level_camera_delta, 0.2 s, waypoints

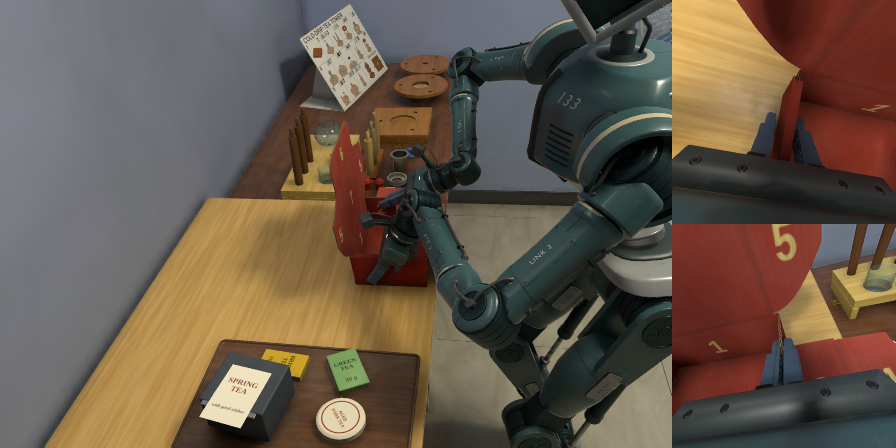R 38 818 1240, -89 45 13, 15 0 99, 2. L -1 847 1014, -49 86 12, 18 -3 98, 23. Base. Camera 878, -6 57 82, 100 10 0

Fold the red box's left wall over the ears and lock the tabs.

R499510501501500500502 L502498508495500492527 B500500500
